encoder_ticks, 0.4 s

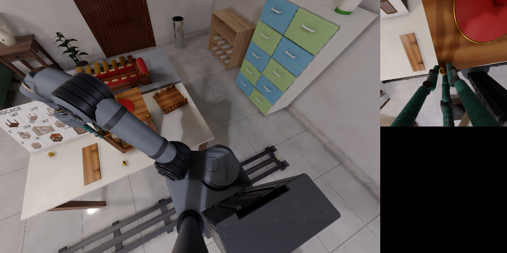R joints -63 21 37 76 -22 79 166, 452 427 288, 0 1 -100, 54 -84 -1, 23. Torso joints 777. Base. Camera -1 141 873, 45 -20 -87, -41 -91 0
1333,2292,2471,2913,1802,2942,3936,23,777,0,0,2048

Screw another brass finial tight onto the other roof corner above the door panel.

1358,2262,2468,2918,1804,2940,3794,34,776,0,0,2048
